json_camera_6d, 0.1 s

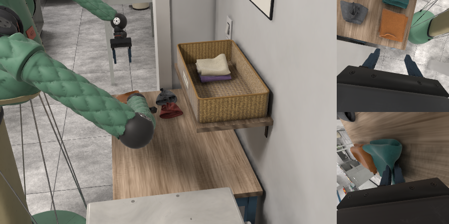R -166 28 2017, -13 33 94, 19 93 -30, 10. L -244 -273 2226, 9 99 11, -99 10 -10, 68. Base. Camera 1871, -3 -85 -52
{"right": {"position": [-0.166, 0.028, 2.017], "rotation": [0.973, -0.142, 0.181, 0.192, 0.934, -0.300], "gripper": 0.010}, "left": {"position": [-0.244, -0.273, 2.226], "rotation": [0.109, 0.101, -0.989, -0.990, 0.100, -0.098], "gripper": 0.068}, "base": [0.000, 0.000, 0.000]}

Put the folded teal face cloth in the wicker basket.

{"right": {"position": [-0.166, 0.010, 2.010], "rotation": [0.973, -0.145, 0.179, 0.197, 0.927, -0.318], "gripper": 0.005}, "left": {"position": [-0.244, -0.273, 2.226], "rotation": [0.108, 0.101, -0.989, -0.990, 0.100, -0.098], "gripper": 0.068}, "base": [0.000, 0.000, 0.000]}
